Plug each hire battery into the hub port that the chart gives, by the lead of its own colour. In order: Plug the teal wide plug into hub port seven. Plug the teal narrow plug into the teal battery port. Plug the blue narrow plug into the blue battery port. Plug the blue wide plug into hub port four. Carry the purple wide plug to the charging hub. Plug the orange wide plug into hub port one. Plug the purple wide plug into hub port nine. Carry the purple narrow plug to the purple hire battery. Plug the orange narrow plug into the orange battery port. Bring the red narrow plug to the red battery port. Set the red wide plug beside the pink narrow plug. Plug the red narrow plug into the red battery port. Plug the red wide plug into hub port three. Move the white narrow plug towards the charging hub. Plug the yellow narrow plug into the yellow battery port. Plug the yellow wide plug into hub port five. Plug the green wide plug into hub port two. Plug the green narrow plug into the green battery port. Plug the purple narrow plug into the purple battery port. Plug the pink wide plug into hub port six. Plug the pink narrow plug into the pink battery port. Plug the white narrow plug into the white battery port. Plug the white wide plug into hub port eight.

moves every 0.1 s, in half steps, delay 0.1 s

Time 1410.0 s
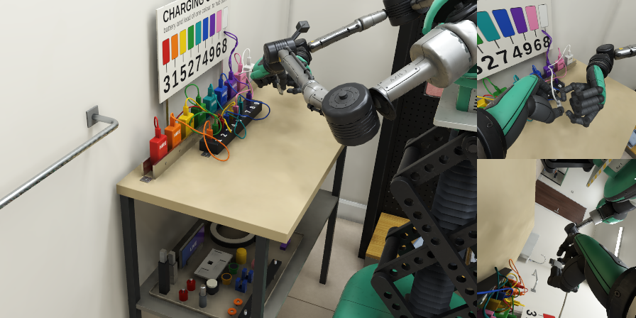C530 R538656613427518434565491425013t517527607i517567608m506543574r490541566l479539560e629612675 L534651611540583539568502427004t515467624i516441625m507455563r490457556l478458551e560618494

R532486519
R537484519
R532486514
R522488510
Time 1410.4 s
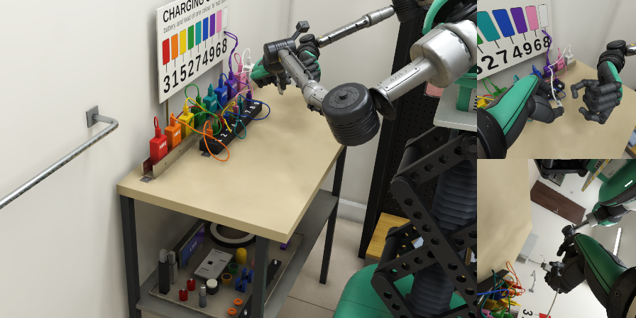C530 R545653617427518434565491425013t517527607i517567608m506543574r490541566l479539560e636610680 L534651611540583539568502427004t515467624i516441625m507455563r490457556l478458551e560618494

R511494506
hold
hold
hold
hold
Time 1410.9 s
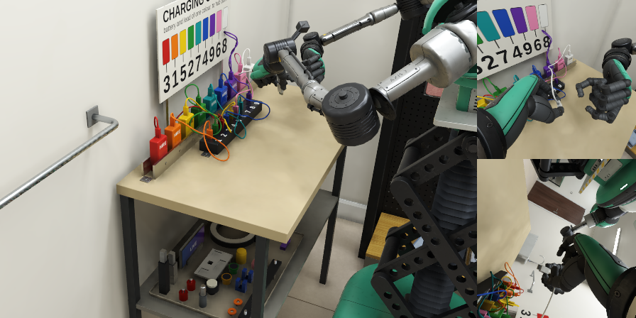C530 R547652618427518434566491425013t517527607i517567608m506543574r490541566l479539560e639609682 L534651611540583539568502427004t515467624i516441625m507455563r490457556l478458551e560618494

R500500504501500502500 L498500505499496503500
R498502510503500503500 L493500514497492503500
R495506518506502504500 L487502525496486506500
R491510526507504506500 L480506535495482509500
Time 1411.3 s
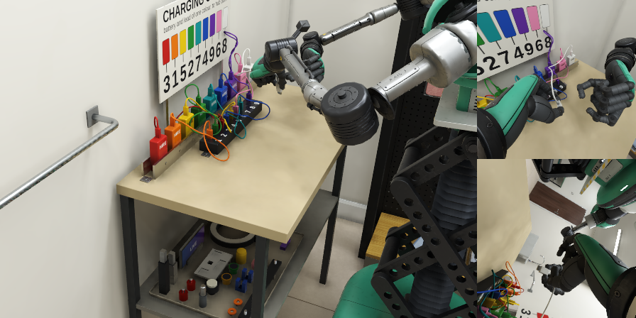C530 R547653619427518434566493425013t517527607i517567608m506543574r490541566l479539560e639609682 L533651613537584540571502429004t515467624i516441625m507455563r490457556l478458551e560618495

R491512530508504508500 L478506540494478511500
R490512533510504509500 L477504543492476512500
R490510533510504509500 L475504543492474512500
R490510533510504509500 L475506543494474511500
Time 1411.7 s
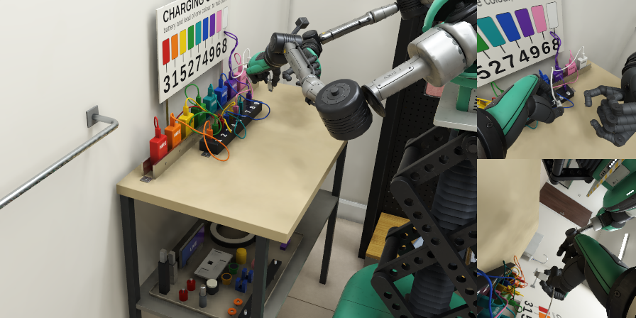C530 R545655625424518437564500423013t517527607i517567608m506543574r490541566l479539560e639609682 L528652620526587541580504440004t514467624i516441625m507455563r490457556l478458551e558620504

R490512533510504509500 L475506543494476511500
R490512533511504506500 L475506543492476512500
R491510530511504506500 L476504541492476512500
R492510527509504507500 L479504537494478511500
